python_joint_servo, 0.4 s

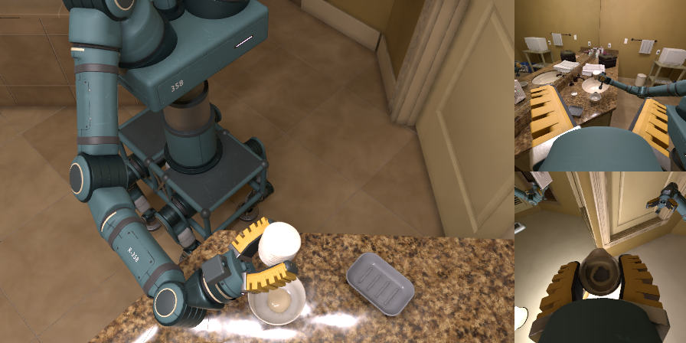R joints 61 118 118 71 154 -66 89, 654 -302 250, 39 74 55, -88 47 0, 49. L joints 21 19 3 100 65 83 51, 541 194 470, 18 -98 -7, -98 -18 -11, 87. Torso joints 216. Camera 834 -550 890, -39 42 -82, 72 70 2
right.servo_j([1.073, 2.057, 2.059, 1.234, 2.695, -1.154, 1.552])
right.gripper.move(0.049)
left.servo_j([0.358, 0.336, 0.051, 1.737, 1.142, 1.456, 0.896])
left.gripper.move(0.087)
torso.move(0.216)

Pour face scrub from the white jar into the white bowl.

right.servo_j([1.050, 1.798, 2.062, 1.402, 2.798, -0.891, 1.749])
right.gripper.move(0.040)
left.servo_j([0.359, 0.338, 0.050, 1.734, 1.142, 1.458, 0.896])
